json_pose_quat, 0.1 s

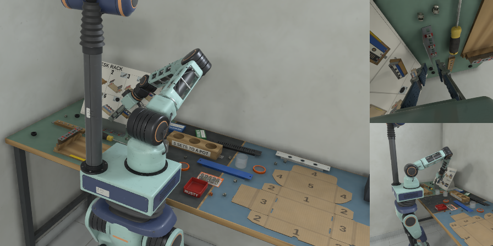R 495 433 85, -1 64 -77, -100 -2 0, 30. Base. Camera -979 -529 962, 83 33 -45, 41 -91 9
{"arm": {"position": [0.495, 0.433, 0.085], "rotation": [0.239, -0.671, 0.659, 0.242], "gripper": 0.030}, "base": [0.000, 0.000, 0.000]}

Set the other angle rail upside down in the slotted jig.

{"arm": {"position": [0.495, 0.432, 0.080], "rotation": [0.239, -0.671, 0.660, 0.242]}}
